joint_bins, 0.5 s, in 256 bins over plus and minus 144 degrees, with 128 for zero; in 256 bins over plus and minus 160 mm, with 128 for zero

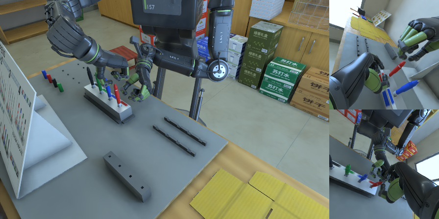R joints 87 9 -85 52 121 -103 -103, 488 -26 969, 0 0 -100, -87 49 0, 7, tips 18 31 107, 18 63 108, 7 43 74, -9 40 66, -21 39 59. L joints 22 9 -67 111 -46 -91 146, 466 -14 896, 81 -44 -39, -48 -88 1, 8, tips 17 -31 106, 18 -64 108, 6 -43 74, -10 -40 66, -21 -39 59. Torso joints 411. Base. Camera 981 315 1361, -71 -26 -66, -32 95 -3

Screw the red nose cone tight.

126 128 128 128 127 129 127 18 128 128 128 128 128 128 128 128 128 128 128 128 128 128 128 129 126 129 125 129 129 128 21 128 128 128 128 128 128 128 128 128 128 128 128 128 128 128 128 128 128 128
